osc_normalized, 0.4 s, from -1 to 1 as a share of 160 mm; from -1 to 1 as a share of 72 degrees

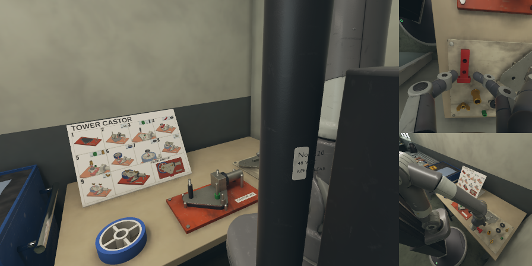R 404 -112 62, 4 2 -100, 92 39 5, 31, tips 0 -28 176, 30 125 157, 0 26 178, -30 125 157. Base. Camera -244 256 435, 95 -7 -31, -9 -99 -6

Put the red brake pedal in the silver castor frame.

[-0.001, -0.001, -0.107, 0.000, 0.000, 0.000, 0.59, 0.000, 0.000, 0.000, 0.000, 0.000, 0.000, 0.000, 0.000, 0.000, 0.000, 0.000, 0.000, 0.000, 0.000, 0.000]
